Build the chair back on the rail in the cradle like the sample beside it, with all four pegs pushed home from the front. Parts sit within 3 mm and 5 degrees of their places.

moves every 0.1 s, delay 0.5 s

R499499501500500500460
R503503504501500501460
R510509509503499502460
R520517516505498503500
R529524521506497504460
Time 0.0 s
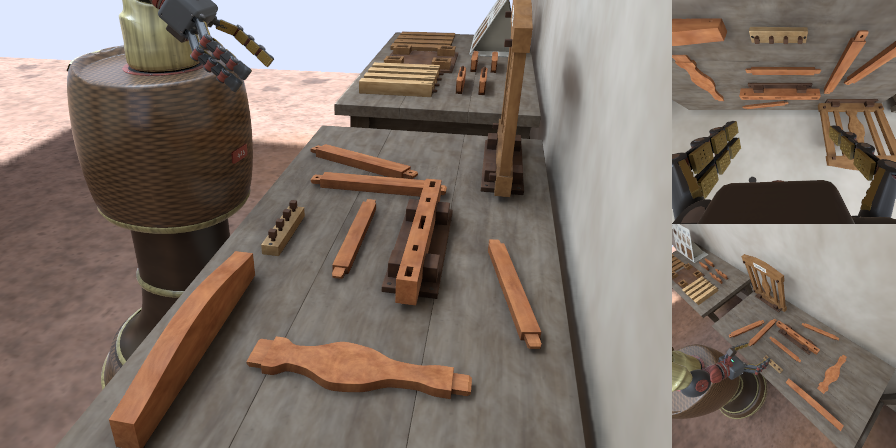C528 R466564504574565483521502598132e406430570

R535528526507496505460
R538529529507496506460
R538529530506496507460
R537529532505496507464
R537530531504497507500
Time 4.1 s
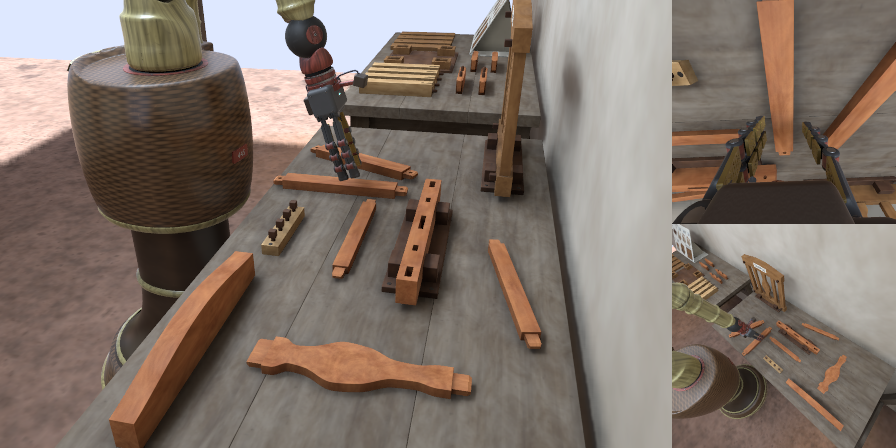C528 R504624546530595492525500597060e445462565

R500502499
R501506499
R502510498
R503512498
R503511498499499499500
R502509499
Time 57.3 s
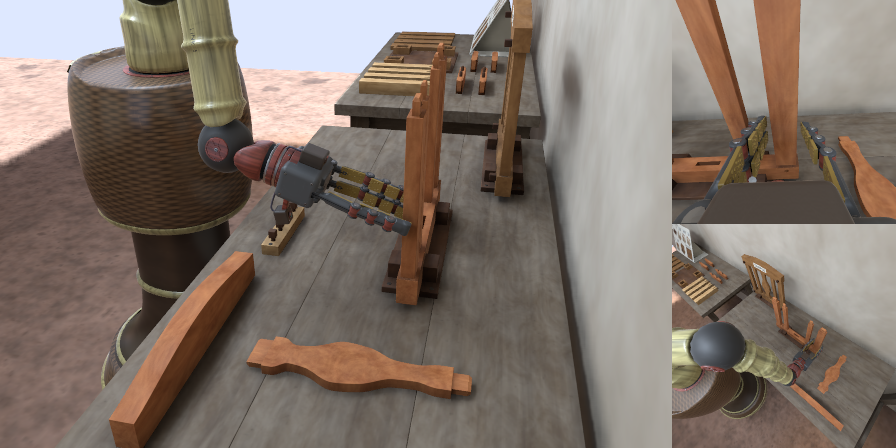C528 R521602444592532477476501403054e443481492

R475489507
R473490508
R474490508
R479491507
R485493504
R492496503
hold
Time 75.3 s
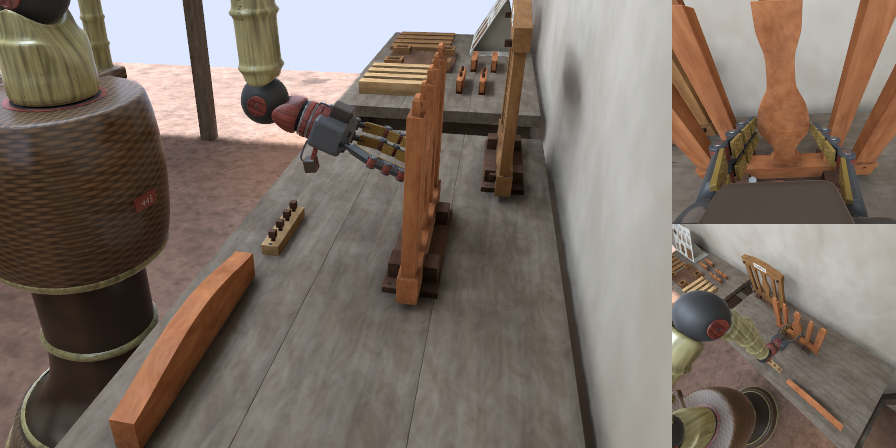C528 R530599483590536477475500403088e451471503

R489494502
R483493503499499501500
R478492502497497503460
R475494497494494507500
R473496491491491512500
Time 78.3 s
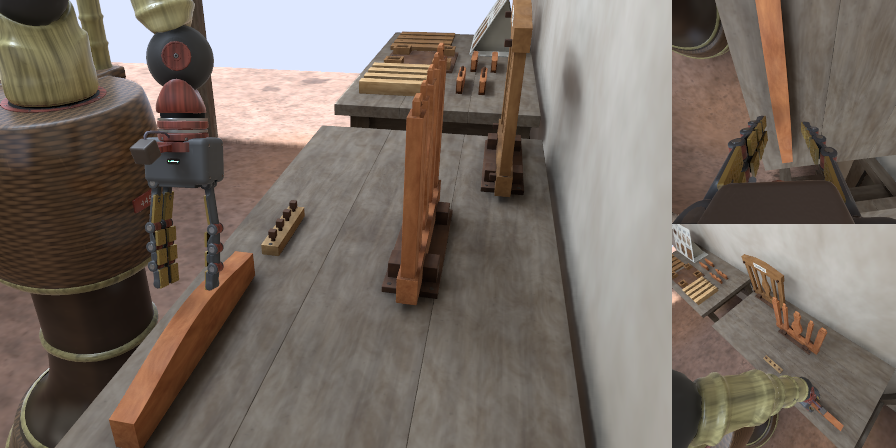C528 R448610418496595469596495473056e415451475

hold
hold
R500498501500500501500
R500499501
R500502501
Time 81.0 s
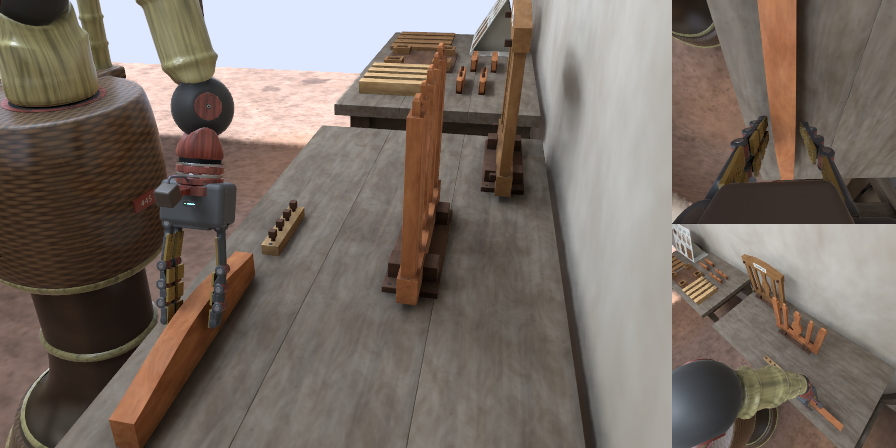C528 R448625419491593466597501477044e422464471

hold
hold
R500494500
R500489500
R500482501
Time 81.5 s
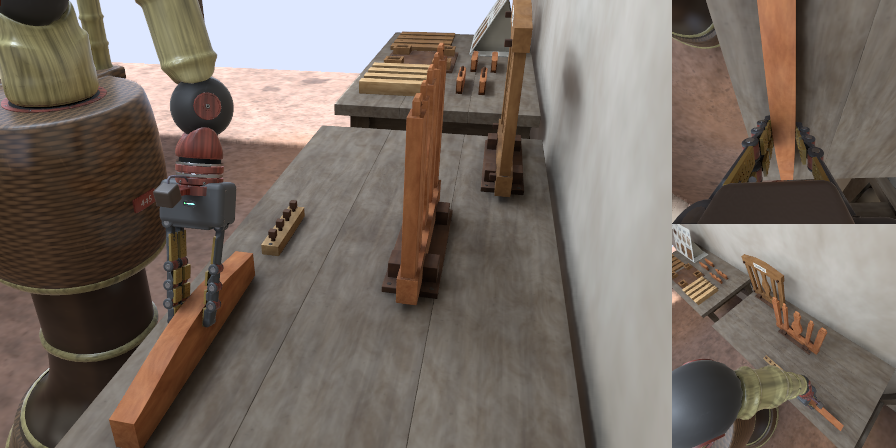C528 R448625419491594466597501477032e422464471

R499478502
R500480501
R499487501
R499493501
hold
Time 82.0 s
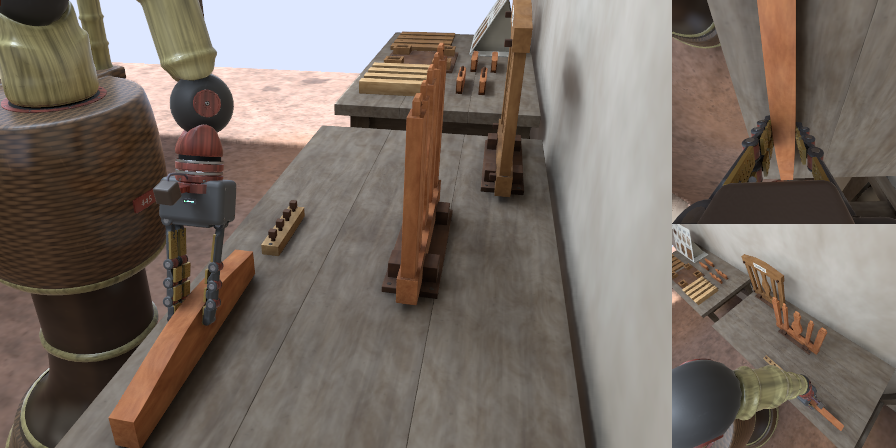C528 R448623418491594466597501477031e422463472

R500497501
hold
hold
hold
R500497501
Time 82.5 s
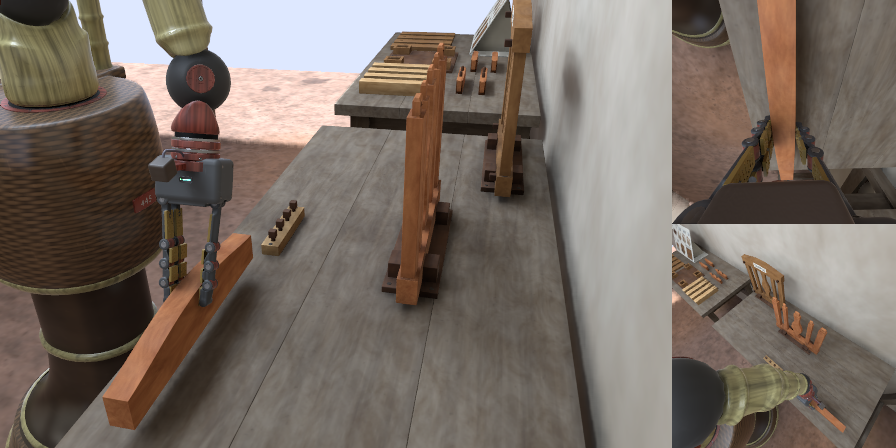C528 R448616419491594466597501477031e419457474

R500497502
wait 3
R506491506
R513483513
R521474520
R526469526
R530465529
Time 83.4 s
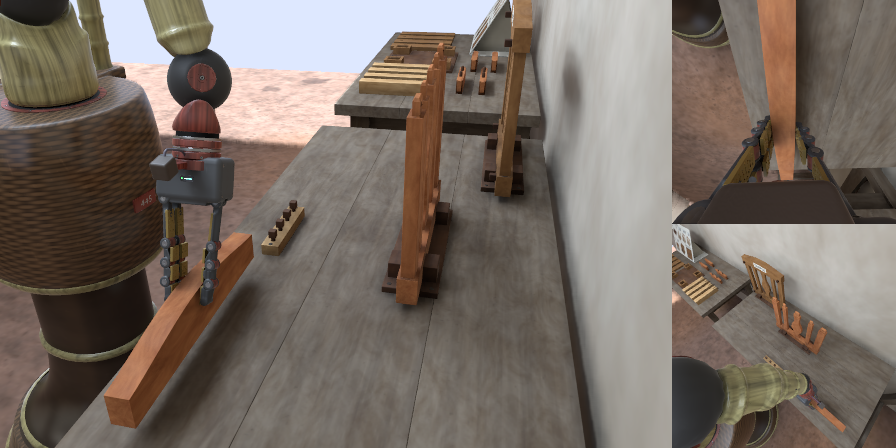C528 R448616419491594466597501477031e420457474

R531464531
R533463531
R533463531
R533464531
R532464530
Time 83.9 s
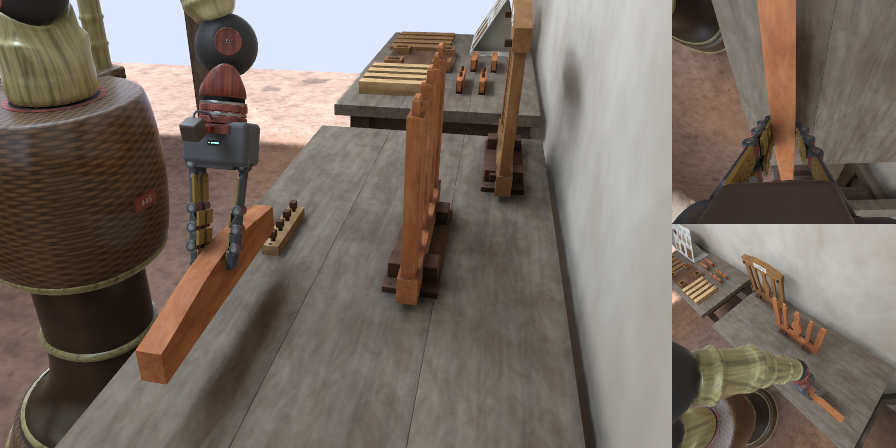C528 R458605428491593465597501476031e421451482

R532463530
R533463530501500499500
R533463530
R532463530
R532463529
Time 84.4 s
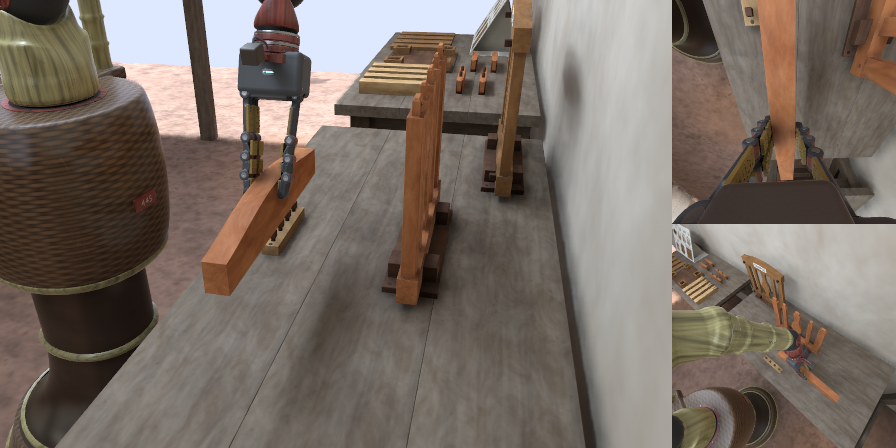C528 R476586445491593465597501476031e421441496

R532463529
R532463529
R532463529
R532463528
R530465528
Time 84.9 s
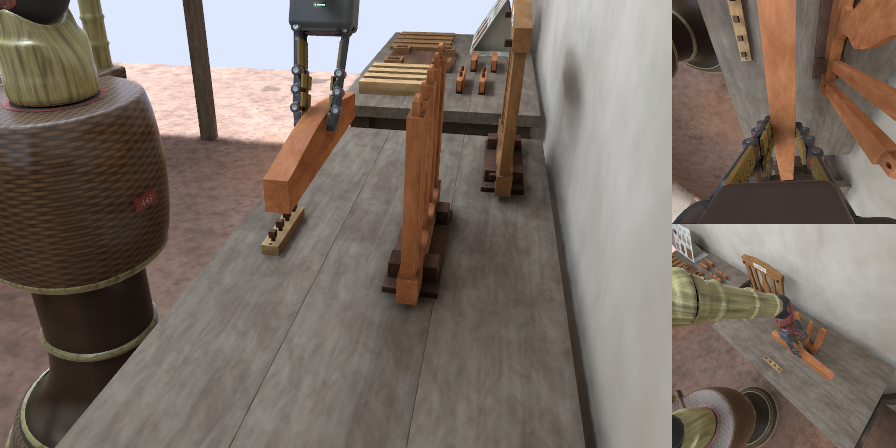C528 R493567461491594466597501476031e420436506

R527468525
R523472521
R517478514
R511485510
R506490506
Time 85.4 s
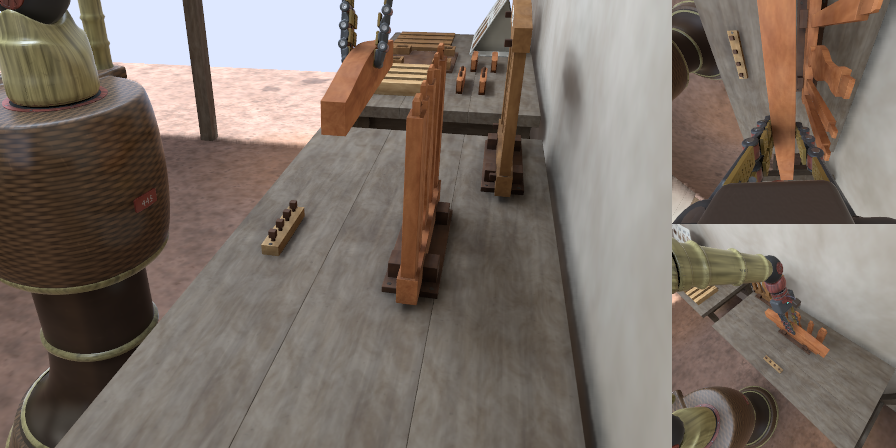C528 R511549477491594466597501476031e423436513

R503493503
hold
R500497499
R499497499
hold
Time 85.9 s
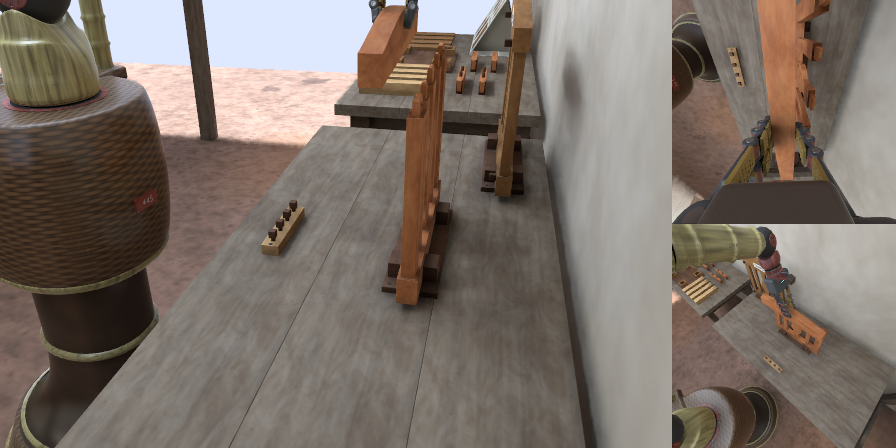C528 R521538487491594466597501476031e428437517

hold
hold
hold
R498497499
hold
hold
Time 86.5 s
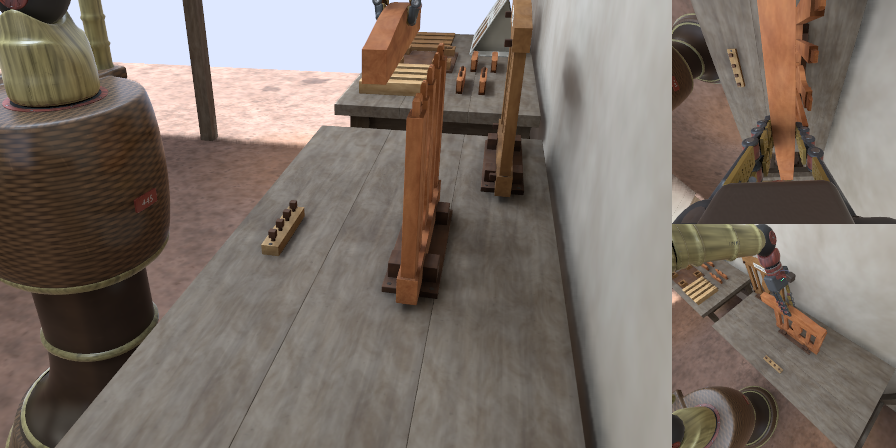C528 R522537487491594466597501476031e428437517

R498497499
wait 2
R503498498
R508499497
R515499495500501499500
R519499494
R520500493
R518501493
R513501495499500499500
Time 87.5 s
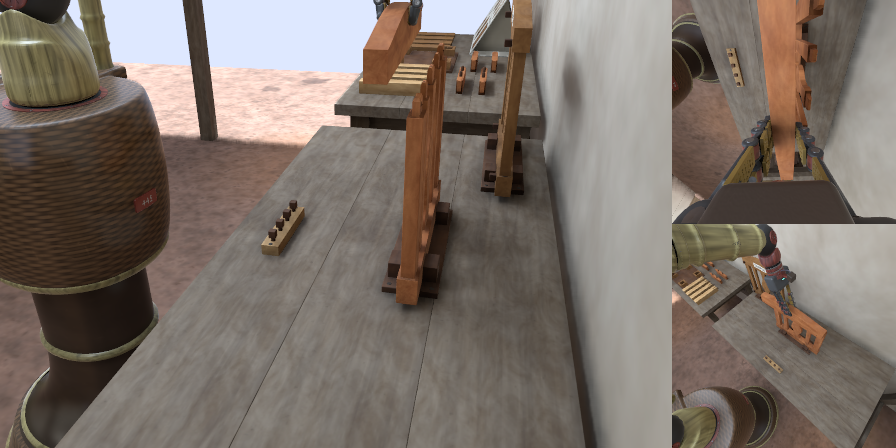C528 R523538486491594466597501476031e429438517

R508501497
R503501499
R500501499
hold
hold
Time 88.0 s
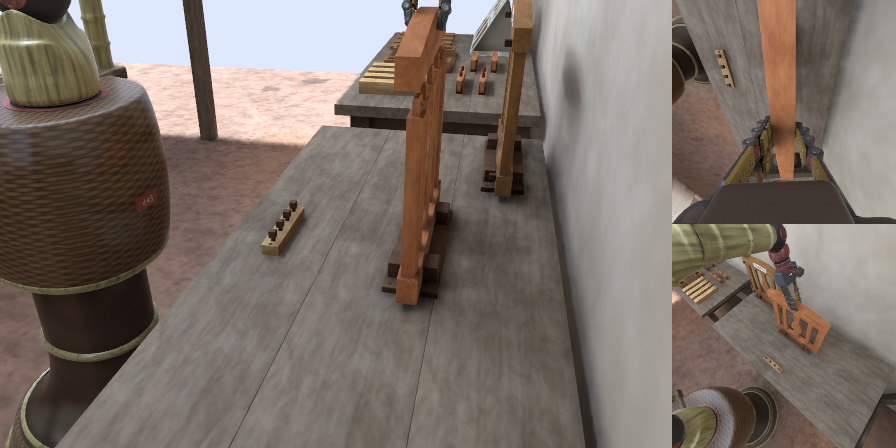C528 R534539483491594466597500475031e437444516

R498497500
hold
hold
R499498500
R499500501500500501500
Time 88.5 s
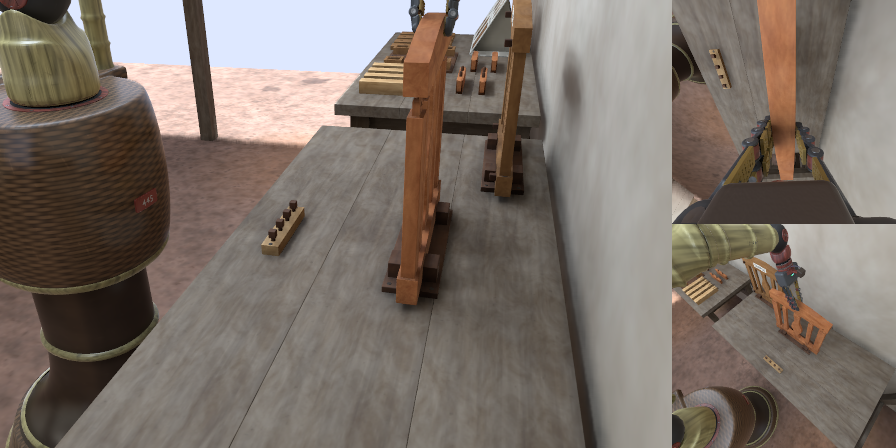C528 R536541483492594466597499475031e440446515

R499502501
R499503500
R498502499
R497501499
R498502500
R498502500
R498503500
R498502500
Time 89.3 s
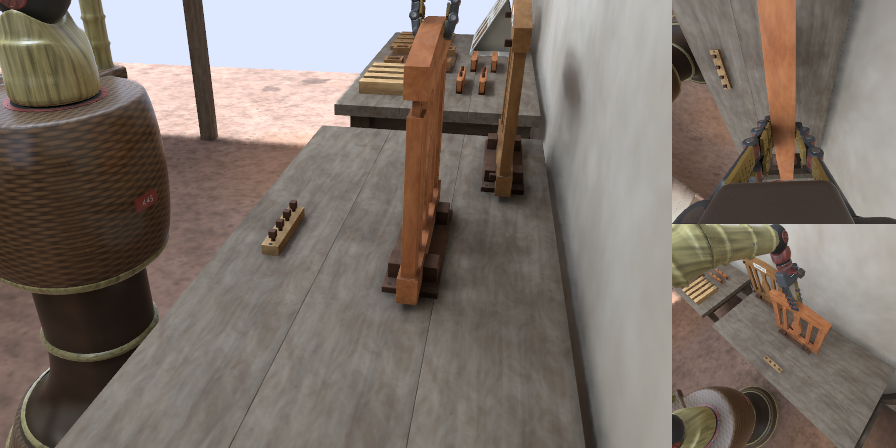C528 R536543483491593465597500475031e441447515

R498502499
R499502499
R499502500
R498502500
R498502500
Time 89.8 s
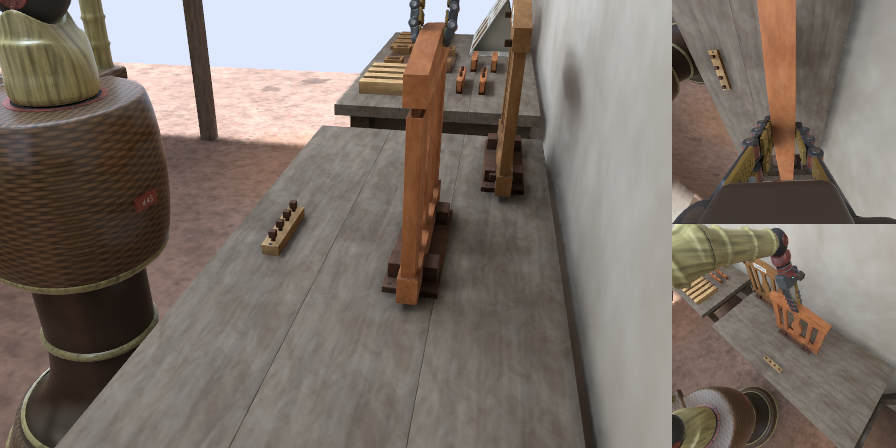C528 R536545483491593465597500475031e441447515

R498502499
hold
hold
R498500500500500500520
R498498500
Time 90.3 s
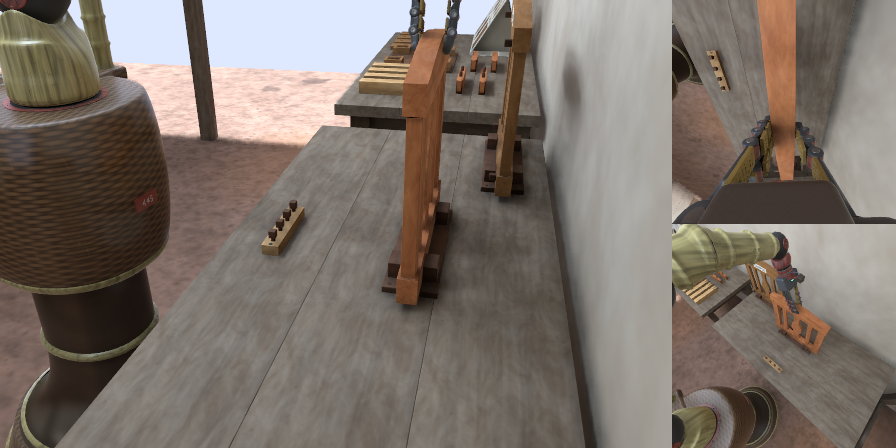C528 R536548483491593465597500475031e442448515

R498493502
R499487504500501500500
R499479506500502499500
R496478508500503498488
R489481508499506495500
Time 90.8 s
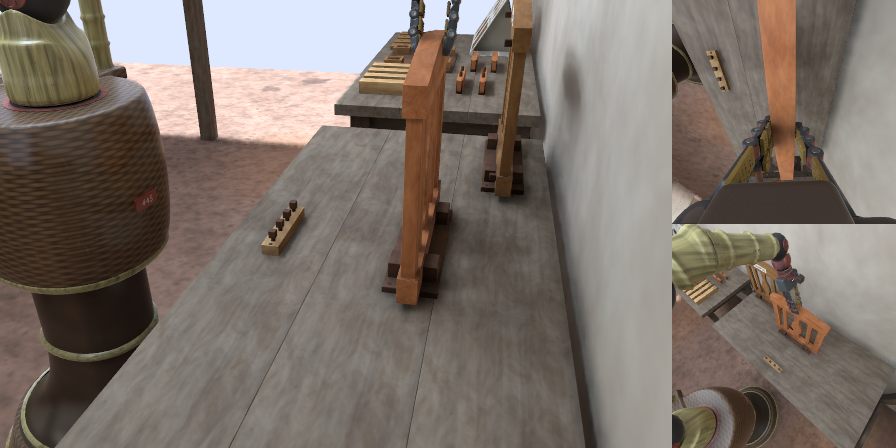C528 R536548483491593465597500475031e442448515

R480487508497510491500
R470494508496515488500
R463500507496517486500
R459508504497518485500
R458514501497518486500
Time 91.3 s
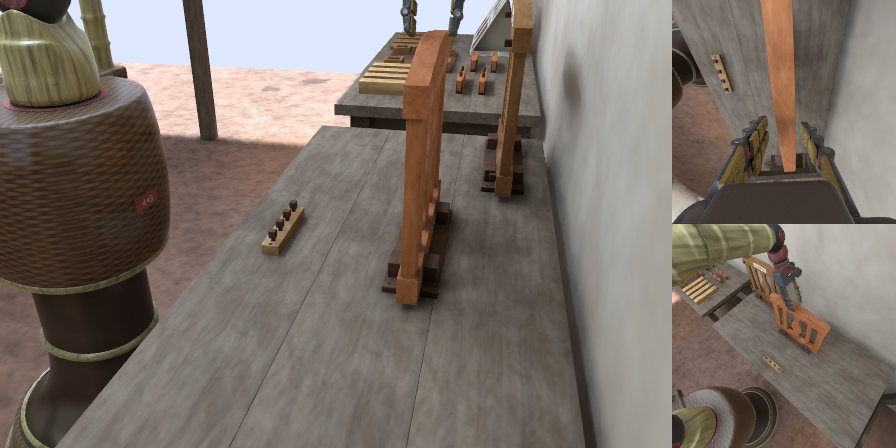C528 R535541486492593465596498472052e440446517

R458521499498518487500
R459526498500517487500
R460530496501516487500
R461533494502516488500
R463537494504516489500
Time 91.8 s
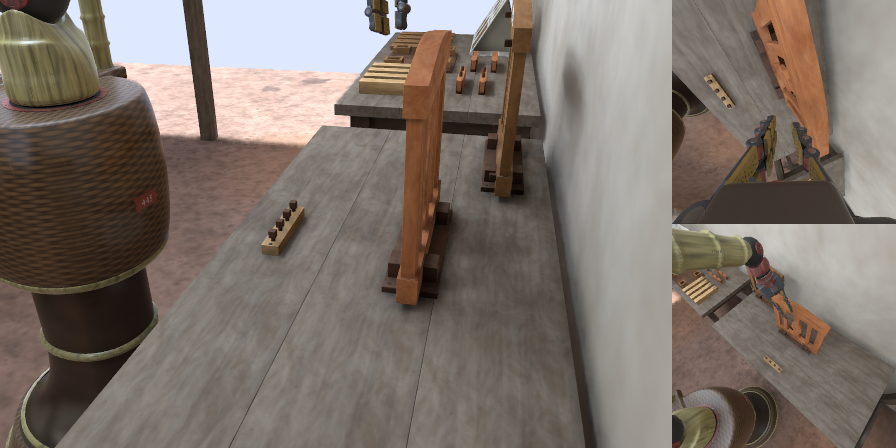C528 R517541490504591460580473447025e421434520

R465539493505516489500
R467540493506516489500
R469541494507516490500
R470543495509516490500
R473544496510517490500
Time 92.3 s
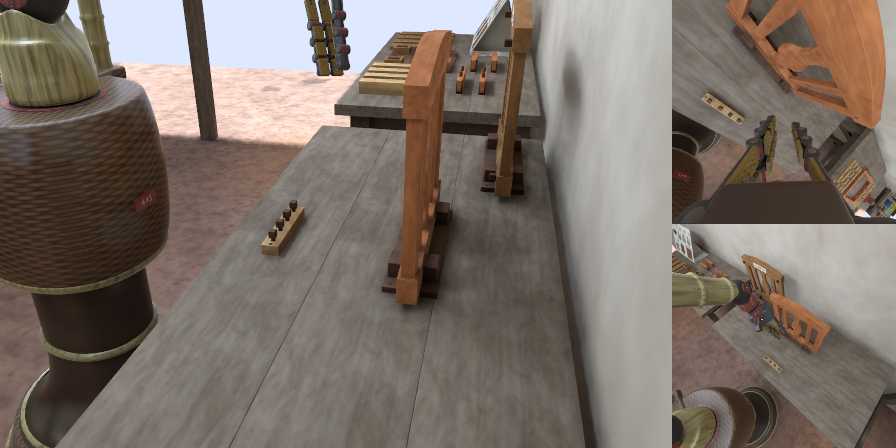C528 R496558488513590458552458426025e406430520

R475545496511517490500
R478546497512516490500
R480547499513515491500
R484545500514514491500
R488541500513512492500
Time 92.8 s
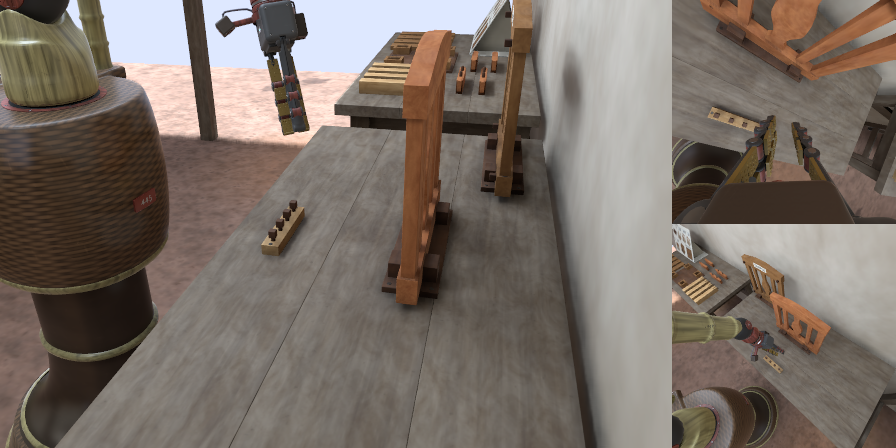C528 R480582484519592465519462409025e403434517

R492535499512509493500
R495526499509506495500
R498517499506504497500
R499510500504502498500
R499506500503501499500
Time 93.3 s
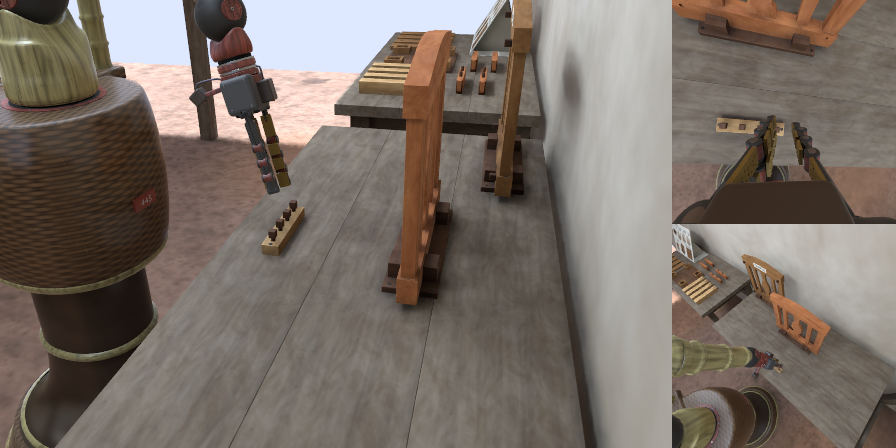C528 R470607484526595481486484402025e405447511

R499503500502501499500
R499502499
hold
hold
hold
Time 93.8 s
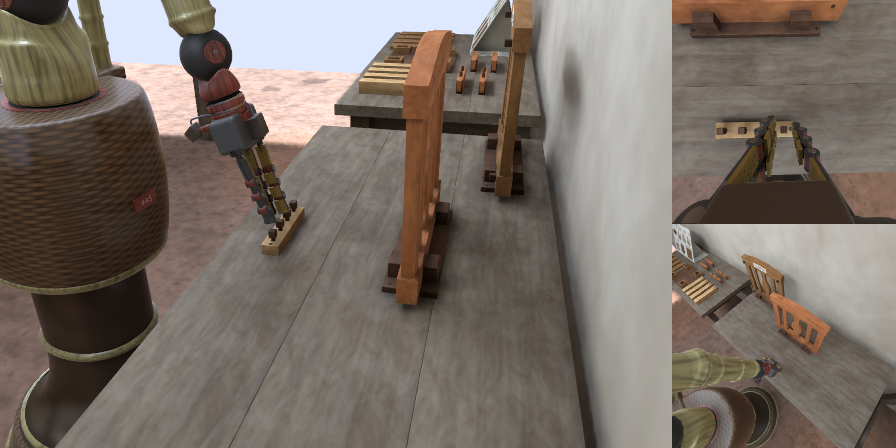C528 R468619484531595492477499403025e408457506

hold
hold
R499499500
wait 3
R499502500
R499507500500500499500
R499510500
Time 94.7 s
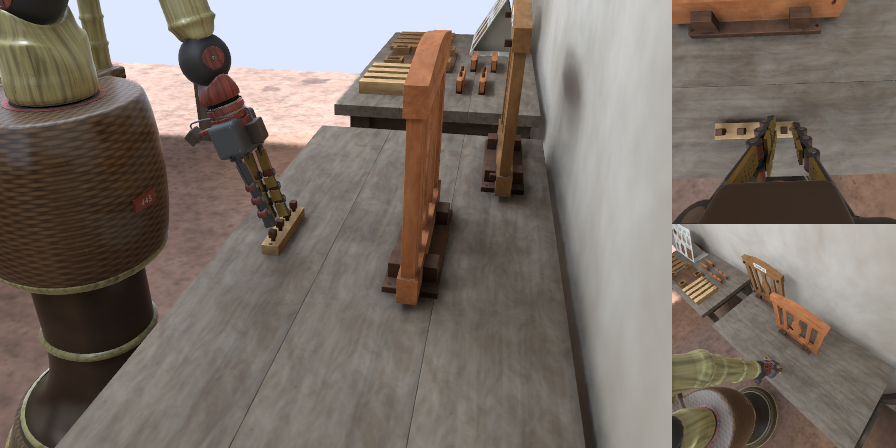C528 R468620484532595492476500403025e408458505

R498510500
R499508500
R499505500
hold
hold
hold
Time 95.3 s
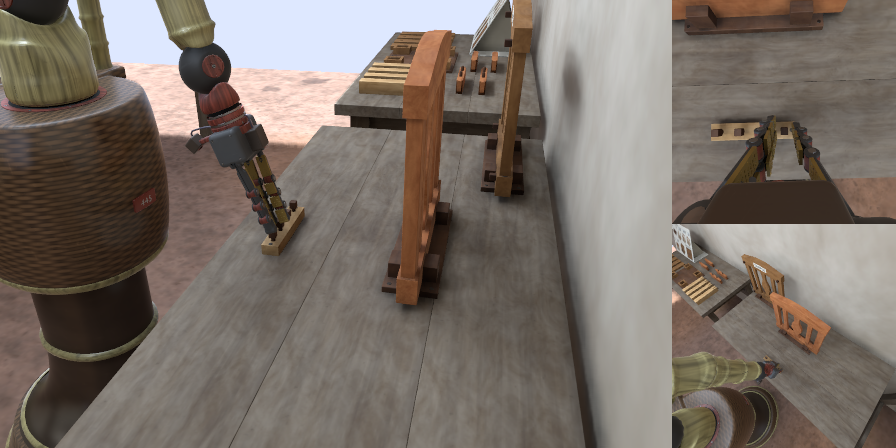C528 R469624484532594492476500403025e408462505

R498499500500500500475
hold
hold
hold
hold
hold
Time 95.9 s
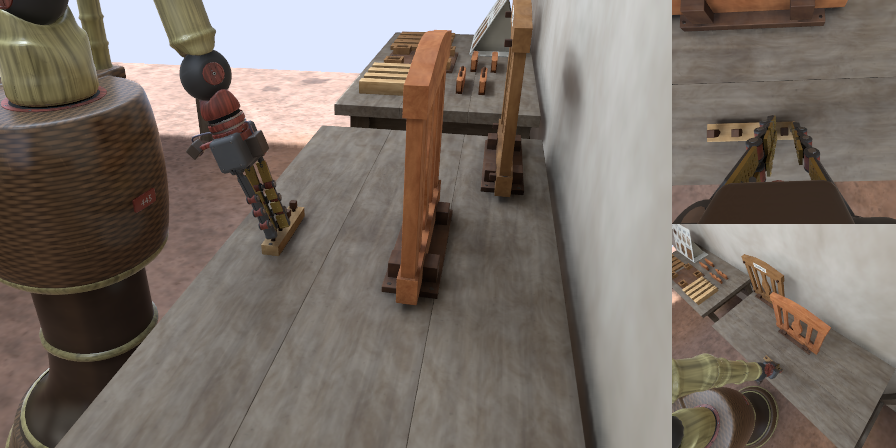C528 R468626484532594492476500403025e408465505

hold
hold
hold
hold
R499498500
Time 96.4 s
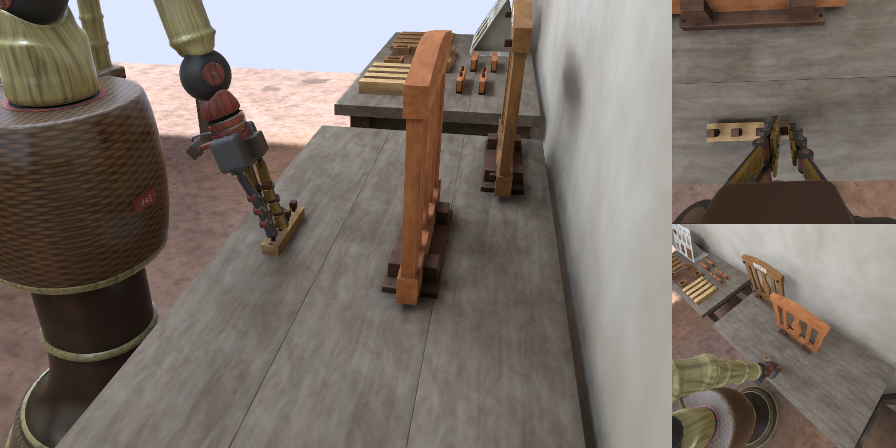C528 R468626484532594492476500403012e408465505

R499495500
R499492499
R499489499
R499487500
R499486500
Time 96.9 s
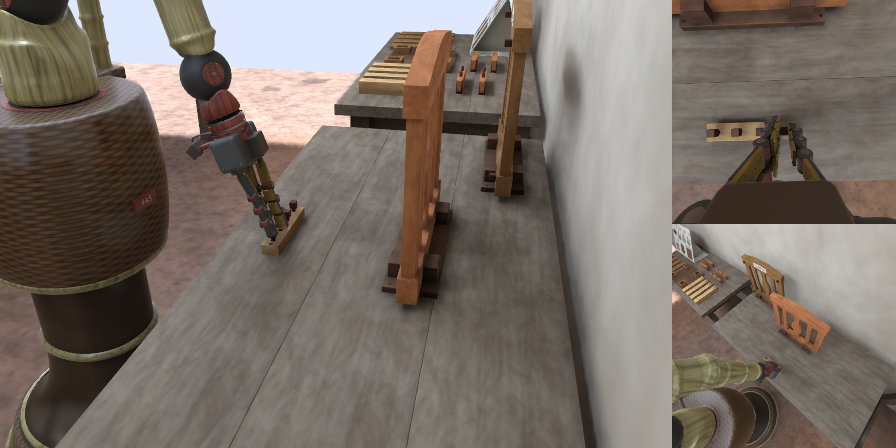C528 R468626484532594492476500403012e408465505

R499486500
R499489500
R499492499
hold
hold
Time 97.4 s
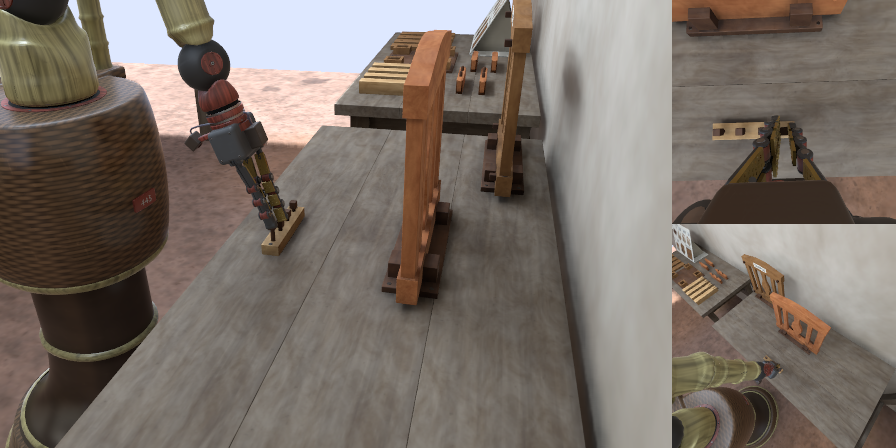C528 R468621484532594492476500403012e407461505

R499499500
hold
R499498500500501500500
R499495499501505500500
R499491498501511500500
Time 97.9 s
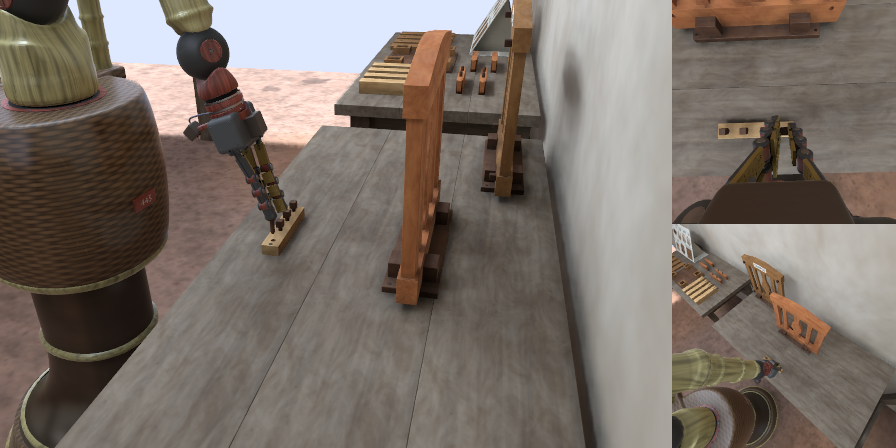C528 R468618484532594492476500403012e408456505

R499487497502518500500
R499484495502524500500
R499482493503527500500
R499481491505528500500
R500481489506529500500
R501482488506529500500
